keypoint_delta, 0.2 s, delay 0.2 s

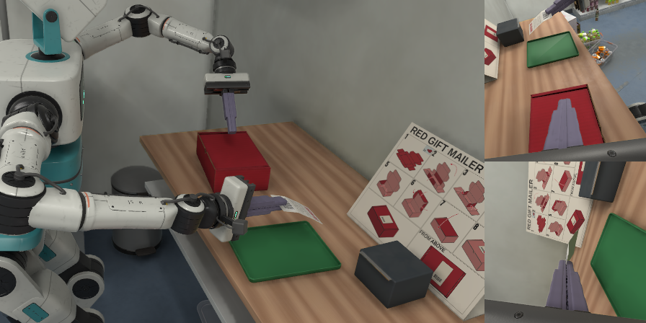R 142 598 982, 75 22 62, -18 98 -12, 0. L 30 591 1354, 19 71 -68, -97 3 -24, 0. Base. Camera 748, 5 45 89, 100 -10 0

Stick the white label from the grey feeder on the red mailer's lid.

R477500557501496499500505498 L512500508497500499506500502 B500500500
